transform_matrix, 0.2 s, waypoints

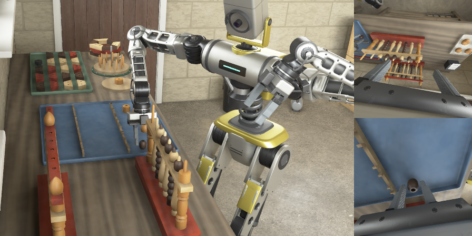R 272 -273 35, 13 23 -96, -87 50 0, 38. L 367 274 395, 41 -34 -85, 64 77 0, 110. Base. Camera 1392 913 918, -67 -61 -43, -69 72 6
right matrix: -0.483 -0.866 0.134 0.272 -0.835 0.501 0.227 -0.273 -0.263 -0.002 -0.965 0.035; gripper: 0.038
left matrix: -0.650 0.640 0.409 0.367 0.544 0.768 -0.338 0.274 -0.531 0.003 -0.848 0.395; gripper: 0.110
base: 0.000 0.000 0.000

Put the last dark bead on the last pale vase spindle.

right matrix: -0.483 -0.865 0.134 0.272 -0.835 0.501 0.226 -0.273 -0.263 -0.003 -0.965 0.025
